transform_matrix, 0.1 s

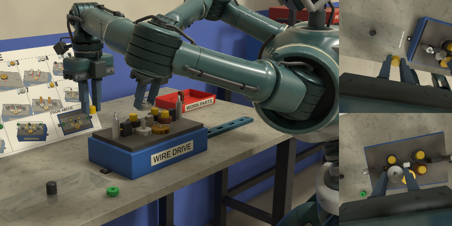R 443 45 167, 31 -14 -94, -39 -92 1, 38. L 511 215 194, -1 1 -100, -44 -90 0, 21. Base. Camera -4 1191 514, 30 -91 -29, -95 -31 0
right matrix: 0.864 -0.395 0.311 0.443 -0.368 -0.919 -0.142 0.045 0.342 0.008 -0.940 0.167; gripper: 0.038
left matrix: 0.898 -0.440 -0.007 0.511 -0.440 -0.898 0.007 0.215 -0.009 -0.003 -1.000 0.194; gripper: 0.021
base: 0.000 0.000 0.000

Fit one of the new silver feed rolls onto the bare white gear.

right matrix: 0.845 -0.434 0.313 0.440 -0.409 -0.901 -0.145 0.053 0.345 -0.005 -0.939 0.167; gripper: 0.026
left matrix: 0.898 -0.440 -0.008 0.511 -0.440 -0.898 0.007 0.215 -0.010 -0.003 -1.000 0.194; gripper: 0.009
